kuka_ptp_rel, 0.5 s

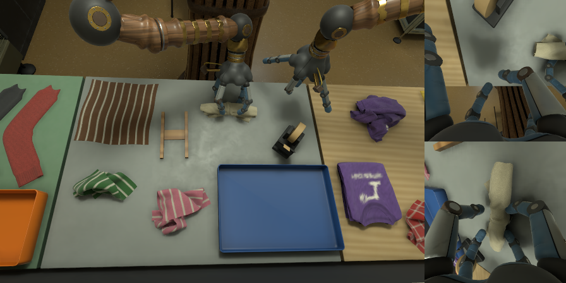R joints 24 60 -133 121 13 -91 -16, 429 3 32, 51 0 -86, -61 70 -36, 73, tips 0 -47 179, 46 -3 178, -2 46 177, -46 0 178. L joints 52 90 -137 136 52 -59 -130, 384 234 110, 0 0 -100, 71 -71 0, 26, tips 0 23 179, 146 0 157, 0 -23 179, -146 0 158. Torso joints 479. Base. Camera 890 -125 800, -37 7 -93, 1 100 7

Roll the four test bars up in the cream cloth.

R: PTP_REL {A1 0.63, A2 0.74, A3 1.05, A4 0.69, A5 2.66, A6 1.14, A7 -1.40}
R: GRIP(82.6)
R: SET_thumb({thumb_x 0.0, thumb_y 1.0, thumb_z -0.2})
R: SET_index({index_x -0.2, index_y 3.5, index_z 1.1})
R: SET_middle({middle_x 2.0, middle_y 0.1, middle_z 0.6})
L: PTP_REL {A1 0.01, A2 0.00, A3 0.00, A4 0.05, A5 -0.04, A6 -0.03, A7 0.05}
L: GRIP(25.8)
